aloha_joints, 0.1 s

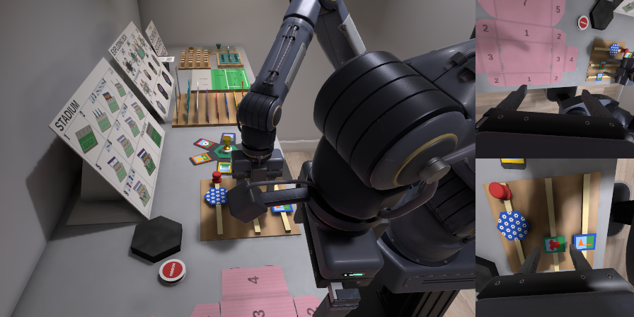R joints -28 43 9 100 -29 53 145, 405 25 52, 1 0 -100, -100 -3 -1, 58. L joints 20 5 0 84 -5 89 -21, 383 372 254, 0 -26 -96, 0 -96 26, 110. Torso joints 442. Base. Camera 491 612 567, -6 -82 -57, -100 7 1
[0.353, 0.094, -0.001, 1.471, -0.081, 1.550, -0.359, 1.00, -0.495, 0.751, 0.160, 1.745, -0.503, 0.925, 2.527, 0.53, 0.442, 0.000, 0.000, 0.000]

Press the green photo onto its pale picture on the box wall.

[0.353, 0.094, -0.001, 1.471, -0.081, 1.550, -0.359, 1.00, -0.494, 0.788, 0.141, 1.759, -0.519, 0.872, 2.539, 0.53, 0.442, 0.000, 0.000, 0.000]
